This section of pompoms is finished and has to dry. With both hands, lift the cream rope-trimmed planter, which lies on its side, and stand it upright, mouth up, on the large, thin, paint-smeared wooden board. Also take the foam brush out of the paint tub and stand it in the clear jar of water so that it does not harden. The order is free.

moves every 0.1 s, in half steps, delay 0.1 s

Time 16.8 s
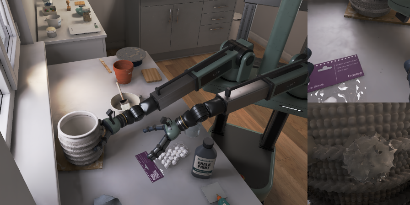C538 R438690429421502439439503579126t500419642i512582641m488583641e507681479 L501695429419557486482499598126t500575645i512426647m488426647e573658449

Rt500496497i500504497m500504497 L501498498
Rt500488491i500512493m500511493
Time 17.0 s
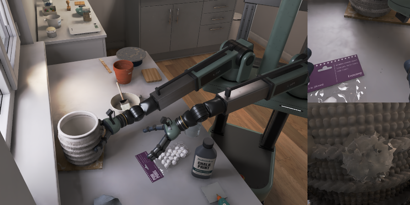C538 R438690430421503439439503579126t500417641i512583641m488584641e507681479 L501695429419557486482499598126t500575645i512426647m488426647e573658449

Rt500480482i500518488m500518488
Rt500483485i500515490
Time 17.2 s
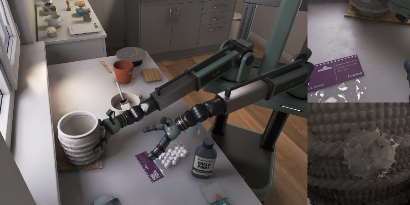C538 R438690429421503439439503579126t500413638i512587638m488588638e507682479 L501695428419557486482499598126t500575645i512426647m488426647e572658448

Rt500491492
hold
